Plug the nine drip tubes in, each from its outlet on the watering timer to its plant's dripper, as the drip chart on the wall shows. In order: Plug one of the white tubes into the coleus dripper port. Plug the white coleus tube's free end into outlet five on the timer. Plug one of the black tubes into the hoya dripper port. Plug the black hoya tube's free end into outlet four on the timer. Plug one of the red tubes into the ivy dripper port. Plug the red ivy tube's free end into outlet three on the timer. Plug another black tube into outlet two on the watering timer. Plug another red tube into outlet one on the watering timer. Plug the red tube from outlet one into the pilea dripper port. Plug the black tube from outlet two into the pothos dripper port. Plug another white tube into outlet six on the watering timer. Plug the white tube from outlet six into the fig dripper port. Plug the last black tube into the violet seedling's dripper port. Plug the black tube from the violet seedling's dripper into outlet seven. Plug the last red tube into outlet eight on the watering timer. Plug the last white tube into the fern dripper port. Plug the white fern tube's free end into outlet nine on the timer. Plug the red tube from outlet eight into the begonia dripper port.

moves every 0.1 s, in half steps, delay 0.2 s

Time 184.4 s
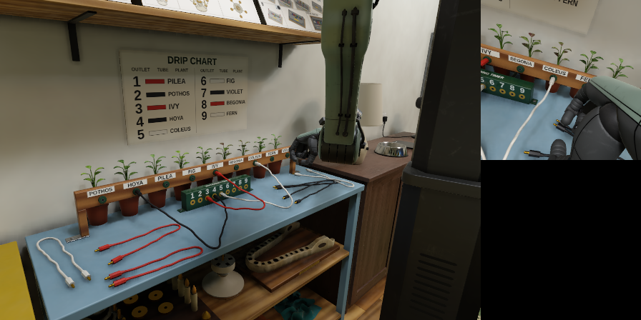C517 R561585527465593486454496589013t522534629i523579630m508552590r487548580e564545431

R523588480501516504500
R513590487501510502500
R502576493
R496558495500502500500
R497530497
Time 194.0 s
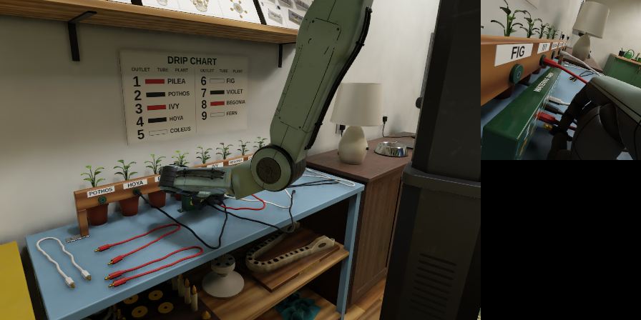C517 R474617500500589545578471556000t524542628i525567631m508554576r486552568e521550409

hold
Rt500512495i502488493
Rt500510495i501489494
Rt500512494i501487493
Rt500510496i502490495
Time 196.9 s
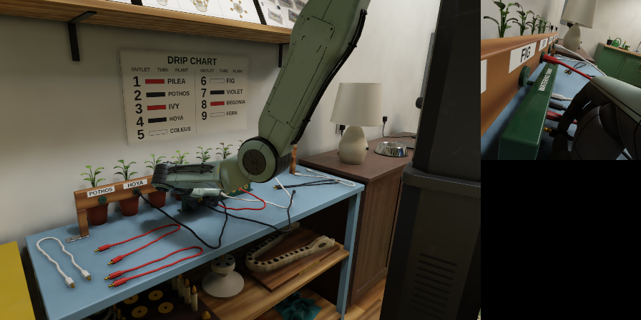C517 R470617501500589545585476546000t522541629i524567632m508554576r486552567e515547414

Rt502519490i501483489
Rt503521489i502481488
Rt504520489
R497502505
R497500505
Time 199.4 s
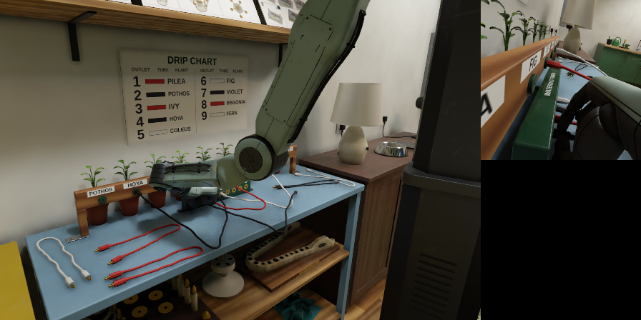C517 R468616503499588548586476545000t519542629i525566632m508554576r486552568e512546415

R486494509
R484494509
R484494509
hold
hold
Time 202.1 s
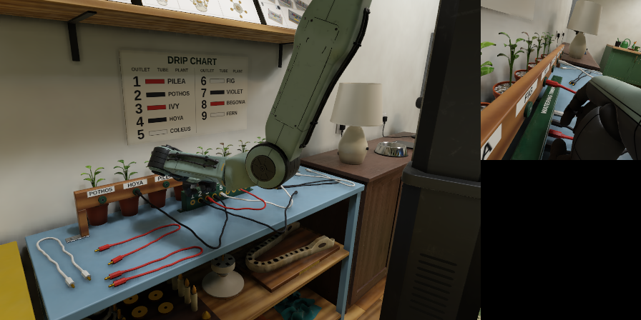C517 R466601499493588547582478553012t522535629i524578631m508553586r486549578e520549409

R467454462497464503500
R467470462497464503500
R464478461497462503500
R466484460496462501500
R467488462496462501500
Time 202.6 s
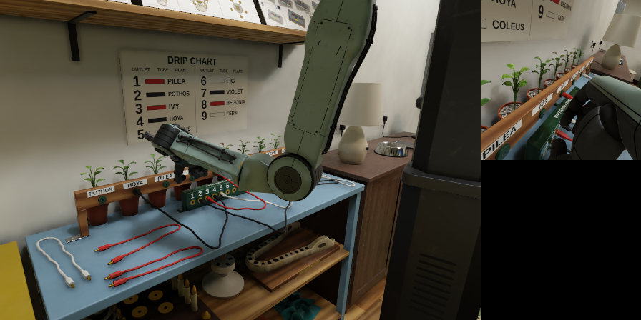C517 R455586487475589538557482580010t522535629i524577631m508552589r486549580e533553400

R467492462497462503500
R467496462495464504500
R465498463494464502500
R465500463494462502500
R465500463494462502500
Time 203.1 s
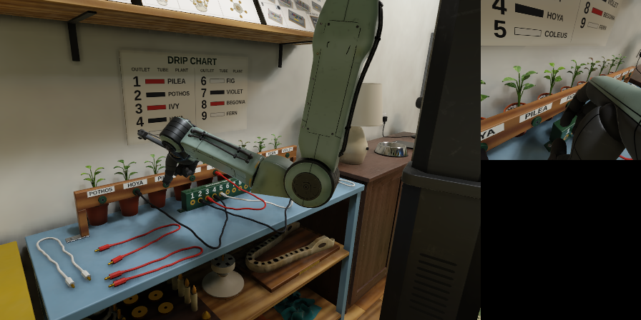C517 R446583477464590524529486595010t522535629i524577631m508552589r486549580e539554397

R467502464496464501500
R465502463496464499500
R465504463494462500500
R463508464494462500500
R463512464494462500500
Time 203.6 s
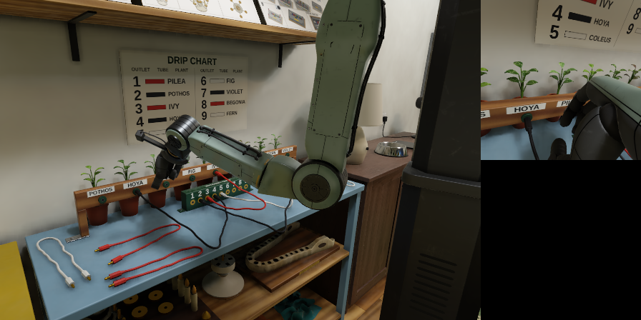C517 R435584465459591505490491599010t522535629i524577631m508552589r486549580e542554396

R463514464494464500500
R464520465496464499500
R463532464495462497500
R463544464495462497500
R463556464495464497500
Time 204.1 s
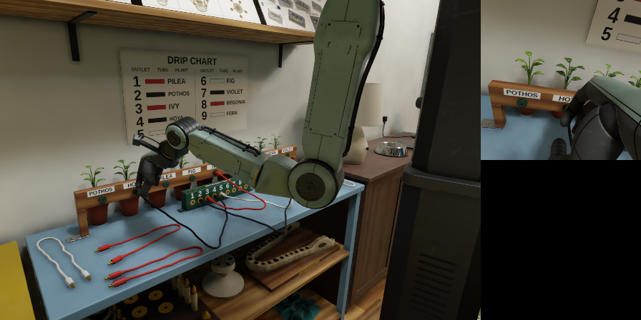C517 R425588454462591486456495590010t522535629i524577631m508552589r486549580e539554397

R464572465495466497500
R470576472496474499500
R481568481498486501500
R491548490
R497522497
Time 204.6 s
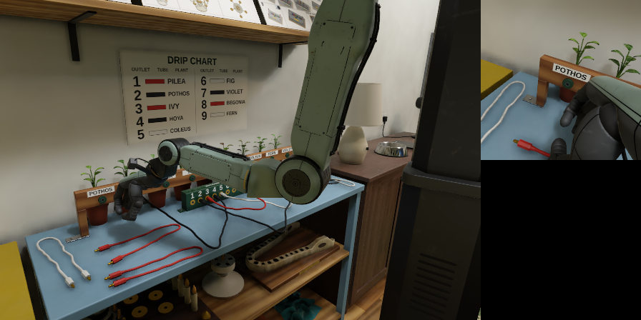C517 R416606444471592473431500573010t522535629i524577631m508552589r486549580e533553400

R501504497500500500500
R502500499
hold
R492508494
R479520481
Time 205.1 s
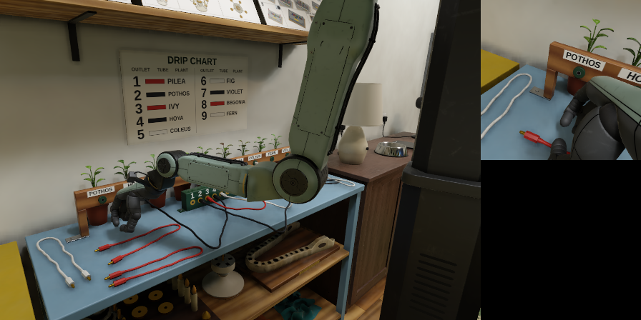C517 R416610443471591472431499572010t522535629i524577631m508552589r486549580e533553401

R472528473498502501500
R470534472497504499500
R474534477
R484530484
R493526492
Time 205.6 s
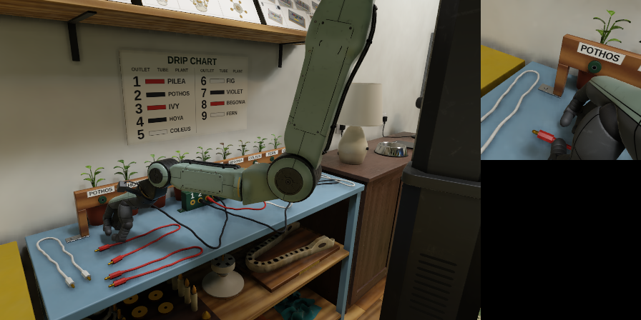C517 R409617437471591472432501573010t522535629i524577631m508552589r486549580e528552401

R494522496
R497516497
hold
R502506499
hold
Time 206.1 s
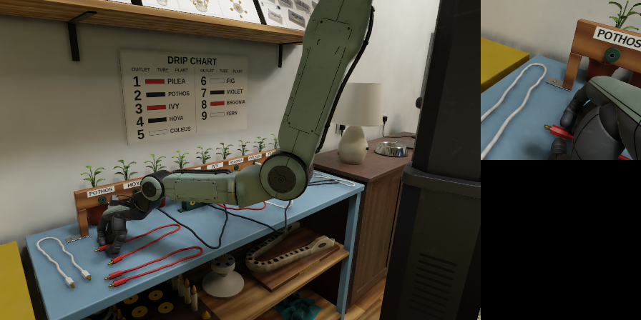C517 R407622435471591472432501573010t522535629i524577631m508552589r486549580e526552402

Ri499500500
Rt500502500i500496500
Rt500504500i500495500
hold
Ri501495500
Ri501495500
Rt499502500
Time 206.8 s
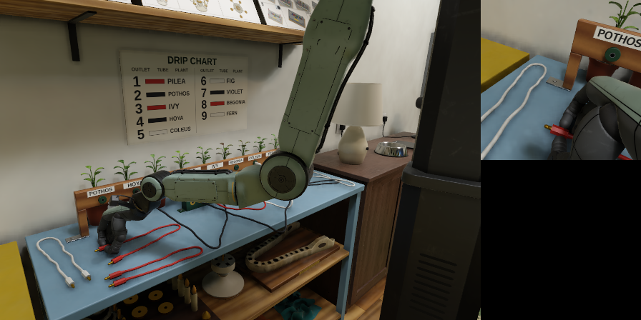C517 R407622435470591472432500573004t523539628i524572630m508552589r486549580e526552402

Rt500499500i499500500
Rt500504498i501494497m500500499r500500499
Rt501511494i502488493m500500496r500500496
Rt502517492i504483490
Ri503486491m500500496r500500496
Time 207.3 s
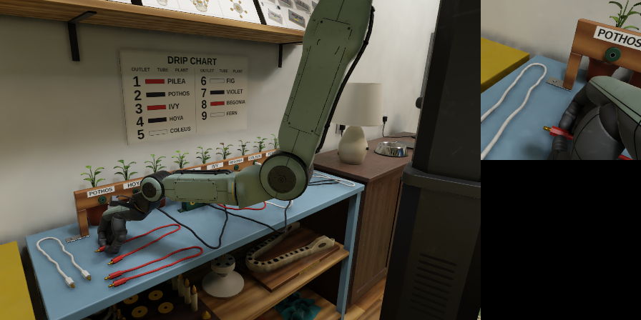C517 R407623435470591472432501573000t523540627i525567629m508552588r486549578e526552402

Rt501518493i503485492m500500496r500500497
Rm500500496r500500497
Rt502517492m500500496r500501497
Ri503484491m500500496r500501497
R501494502
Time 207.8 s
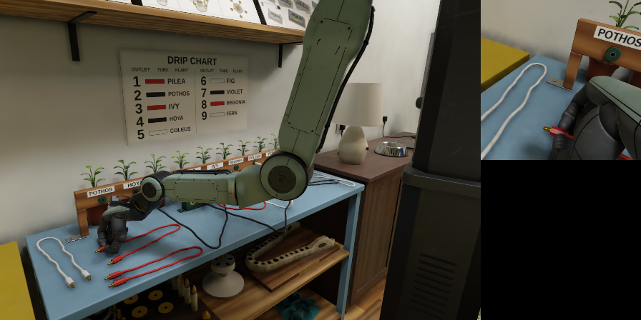C517 R407623435470591472432501573000t523542628i525567630m508552581r487549573e526552402

R500478500m500500497r500501497
R497454499501502502500t502515492i503485491m500501497r500501497
R496432493501504504500t501511495i502489494r500501497
R494414487499506504500t500508496i501492496m500501498r500501498
R491404484499506504500t501510495i502490495m500501499
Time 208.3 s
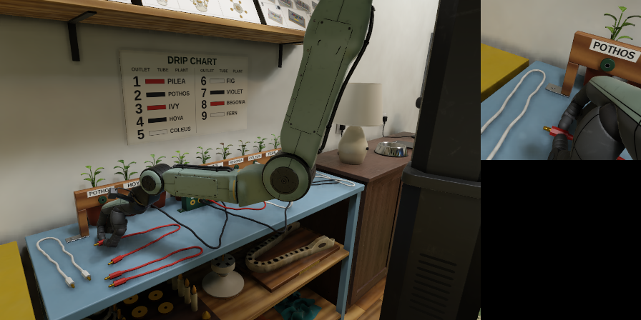C517 R407615435469591473433500574000t523541628i525567630m508553577r486551569e527552401

R488398483500506506500t501512494i502489494
R486396483499506509500t502514493i503487493
R486396482498506507500t502516492i503485491
R486394482500506506500t502517491i502484490
R491394484501508508500t503518490
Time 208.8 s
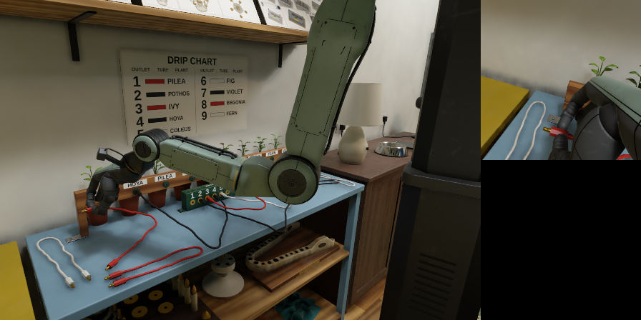C517 R403585430461589475439495579000t522541628i529566630m508554575r486552567e529552399

R499396490499512509500t504520490i501483490
R516404503499518509500
R536416522499526511500
R556440537500532513500
R568468548501534510500
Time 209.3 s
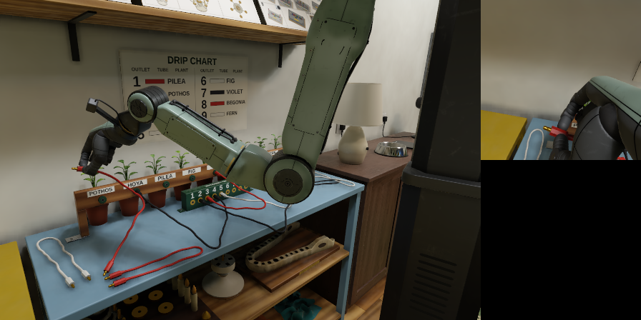C517 R406558430449584482452490587000t522542628i525567631m508554575r486552567e528552398

R574486554503536510500
R578498559502536508500
R578504561502536508500
R578506561503536510500
R578508561504538507500
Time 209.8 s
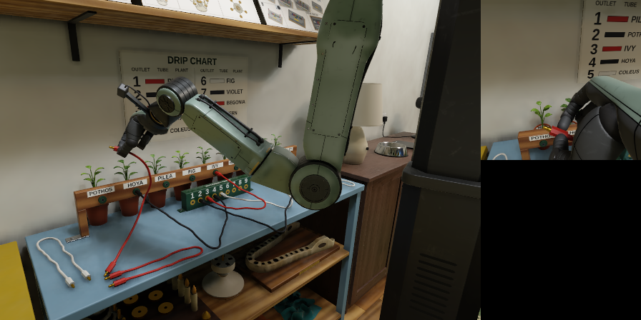C517 R424553444439580500481486597000t522542628i525567631m508554575r486552567e539554395

R576512560506538504500
R571520557507538502500
R565530553506538498500
R558538551504538494500
R551546549503538491500
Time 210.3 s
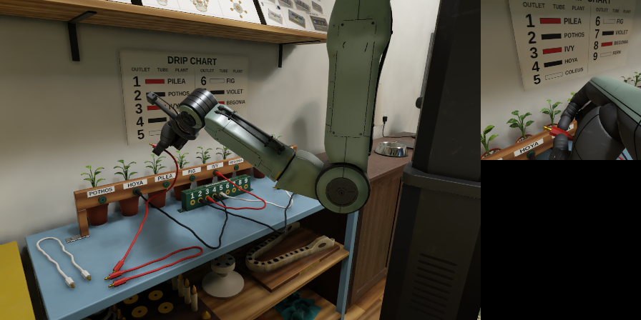C517 R446557463440576527520482596000t522542628i525567631m508554575r486552567e553554391

R542554545502538487500
R537560543500536485500
R531564538499534484500
R529566537496534482500
R526566536494534483500
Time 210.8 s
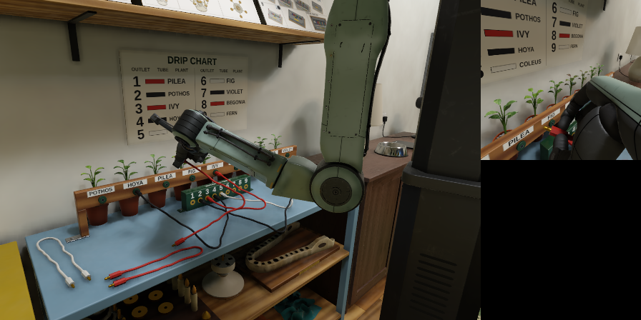C517 R459572476461581544549477584000t522542628i525567631m508554575r486552567e548554393

R524568536494534483500
R524568534492534482500t505519489
R524568536491534484500
R520572536491530486500
R512576532493524490500
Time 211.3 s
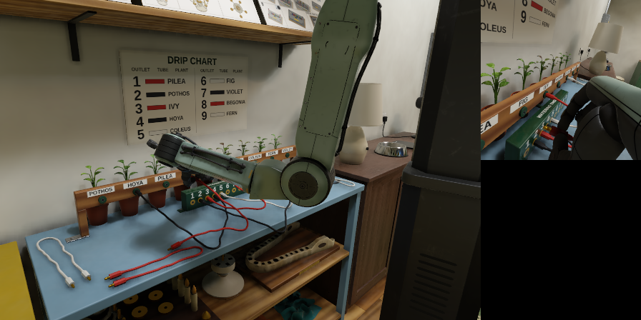C517 R467591486489587548570473566000t523542628i525567631m508554575r486552567e533553400

R502574527496516493500
R494568521497508497500
R490560514
R489552512
R494538508
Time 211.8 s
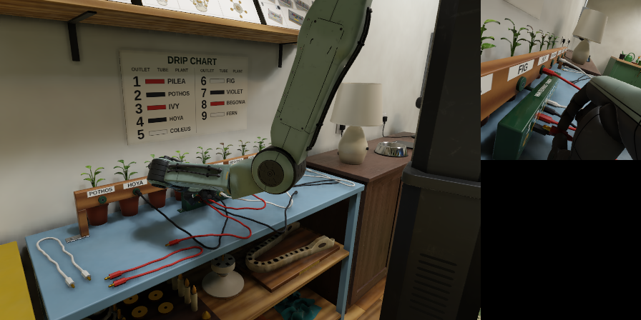C517 R468611493500589545576471558000t523542628i525567631m508554575r486552567e520550407

R497516503
hold
Rt503515492i502486492
Rt502511495i501490495m500501499r500501499
R498502501501500504500t502509496i500491496
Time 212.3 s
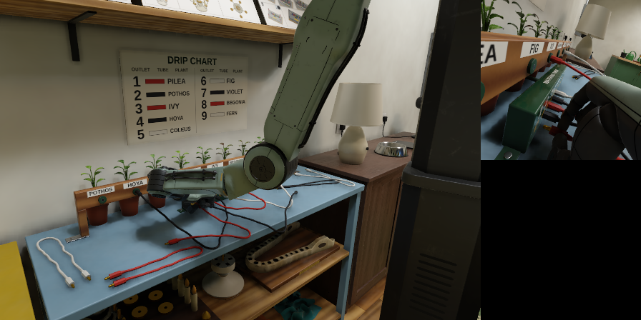C517 R467616494500589545576471558000t523542628i525567631m508554575r486552567e518549409

R495504504501502510500
R493504504500502513500m500499501
R492502507t500509496i502490495r500499501
R492502509501500502500
R490500509
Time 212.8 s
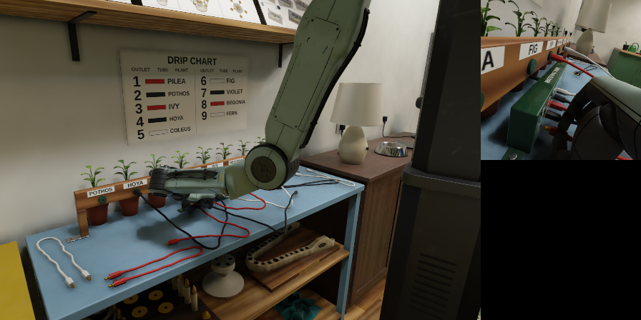C517 R465617495494589545579476557000t524541629i524567631m508554575r486552566e518549409

R494500506
R494500506t501510495i502489494
Rt502512495i503487493
Rt502514493i503485491
Rt502516492i503484490
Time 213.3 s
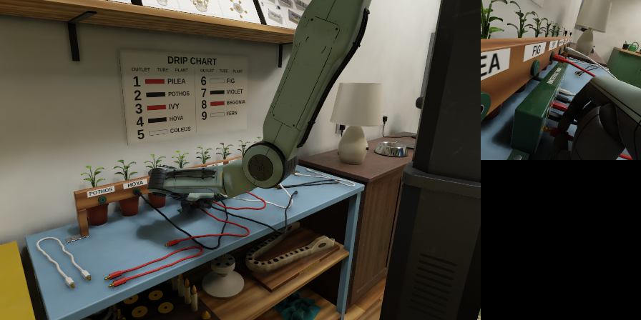C517 R464617496495589546579476556000t522541629i525567631m508554575r486551567e517548410

Rt503518491i501482489
R495502504t504520489i502481488
hold
hold
R501502497
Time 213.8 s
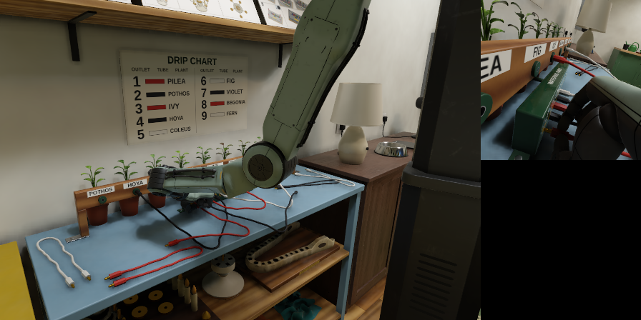C517 R464617496495589546579476557000t521542629i525567631m508554575r486551567e517548410

R508502491497498499500
R508500491493498498500t504518490i503483489
R506498494492496496500t503514493i502486492m500501499r500501499
Rt502509496i501490495
Rt502510496
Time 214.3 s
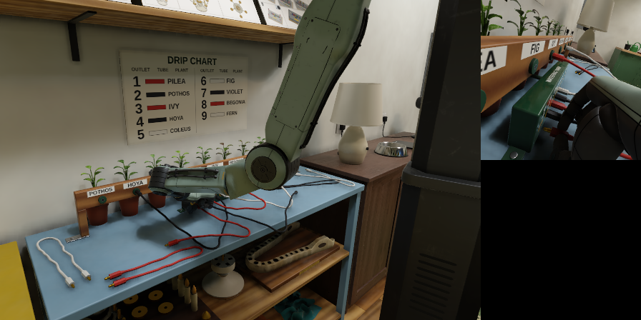C517 R465617494495590542577476559000t522541629i526566631m508554575r486552567e519549409

hold
Rt503510495m500499501r500500501
R500498500t501510495
hold
hold
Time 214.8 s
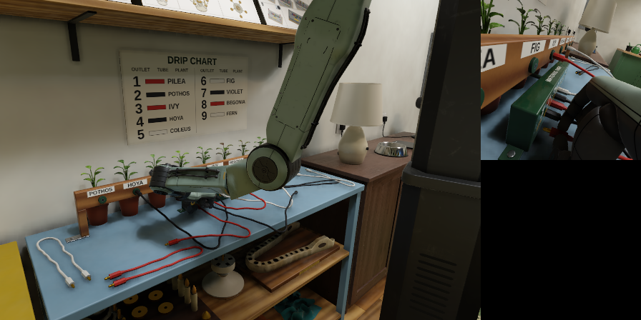C517 R466617494495591542577476560000t522541629i525566632m508554575r486552567e519549408

hold
R497500503503504501500
R496498506506506504500
R494498506506504504500
R494500508
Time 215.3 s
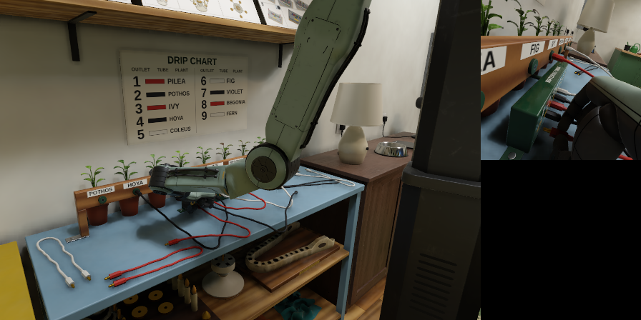C517 R465616495495590544579476557000t521541629i524566632m508554575r486552567e518549409

R494500508
R494500508
R494500506t502511495i502489494r500499500
Rt503513494i503487493
Rt503515493i503485492
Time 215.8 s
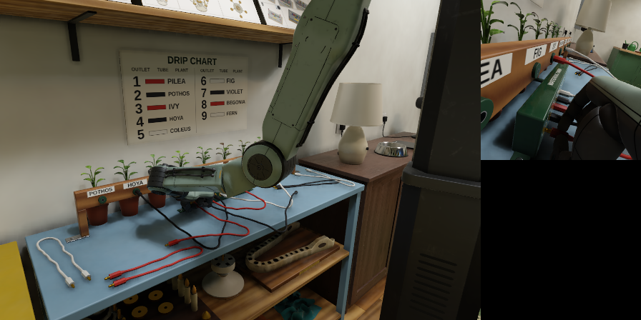C517 R464616497495589545579476556000t521541629i524566632m508554575r486552567e517548410

Rt504517492i503484490
Rt503518490i500482488
Rt504520489i503481487
hold
Rt504520489
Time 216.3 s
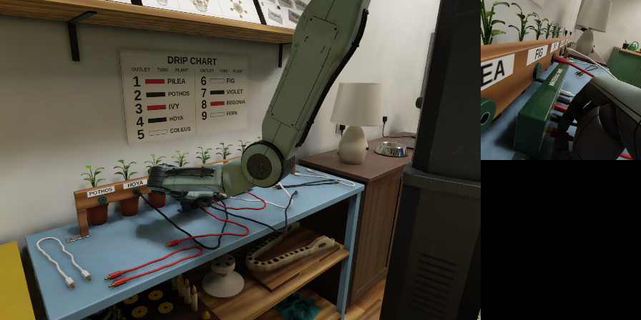C517 R464616497495589545579476556000t521542629i525566632m508554575r486552567e516548410

R497500503
R493498504
R489498506
R488498508
R486498509
R482496510
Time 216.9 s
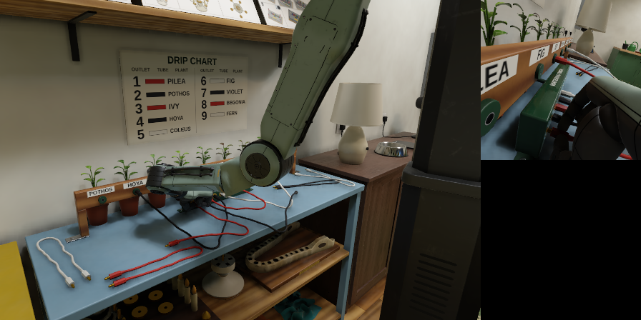C517 R463616497495589545579476556000t521542629i525566632m508554575r486552567e515548411

R482496510
hold
R486498509
hold
hold
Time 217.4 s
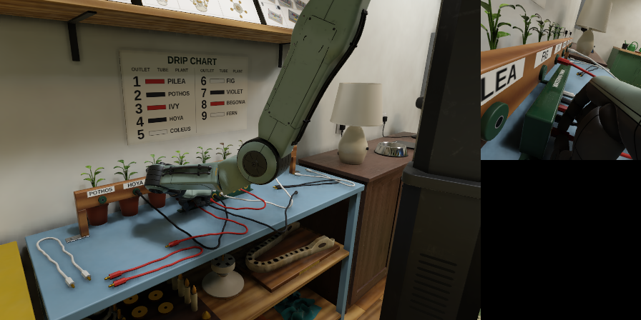C517 R462616498495589545579476556000t520542629i524567632m508554575r486552567e514547412

hold
hold
R496498499
R503498495
R503498495
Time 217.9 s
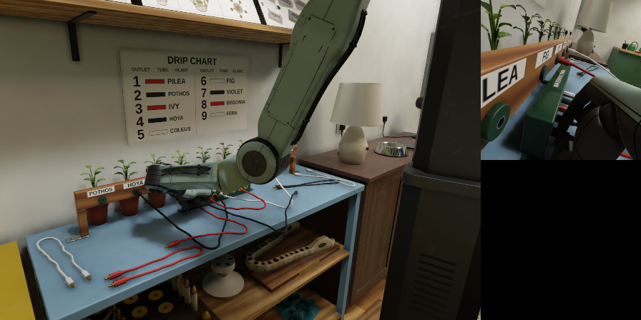C517 R462616498495589545579476556000t521542629i524567632m508554575r486552567e514547412

hold
R501498496
hold
Rt503515492i503485491
R499498498t501505498i501494498
R497500499t500499500i499500500
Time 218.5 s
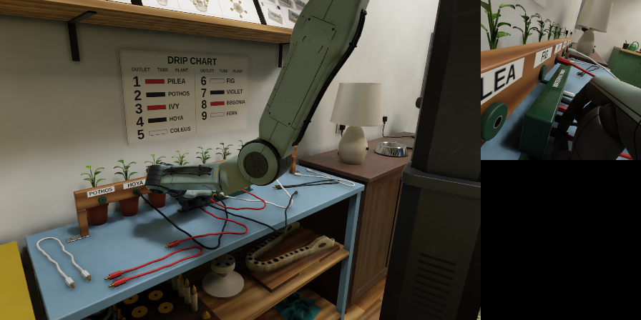C517 R462616498495589545579476556000t522542629i525567632m508554575r486552567e515547411

Ri500501500
R498500501i500501499
Rt500499500
R498500501t500497500i500502499
R498496501t500493500i499508499m500499504r500499503
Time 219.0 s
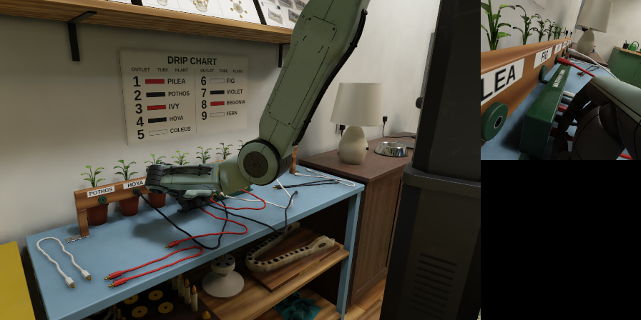C517 R462616498495589545579476556002t522540629i524569632m508554575r486552567e515547411

R500488500t501492500i499511498m500499507r500499506
R503468495t501496499i499507499m500500507r500499507
R505450490500498500500t501500500i500502500m500500507r500499507
R505436482498492501500t500503500m500500507r500499506
R503430476496486501500t500502500i500499500r500498505
